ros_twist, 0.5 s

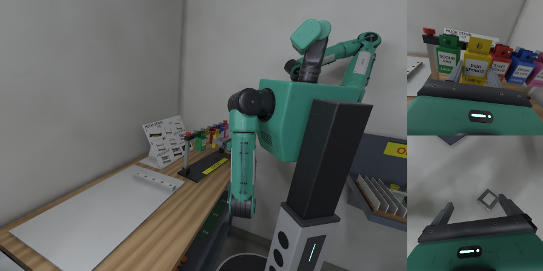R 361 -287 551, 25 -78 -58, 25 63 -74, 110. L 428 212 224, 75 67 1, 67 -75 0, 55. Base. Camera -608 605 608, 91 -27 -31, -25 -96 9

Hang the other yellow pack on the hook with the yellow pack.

right_twist: {linear: {x: 0.000, y: 0.000, z: 0.000}, angular: {x: 0.00, y: 0.00, z: 0.00}}
right_gripper: {position: 0.110}
left_twist: {linear: {x: 0.036, y: 0.035, z: -0.008}, angular: {x: 0.00, y: 0.00, z: -0.02}}
left_gripper: {position: 0.053}
cmd_vel: {linear: {x: 0.000, y: 0.000}, angular: {z: 0.000}}
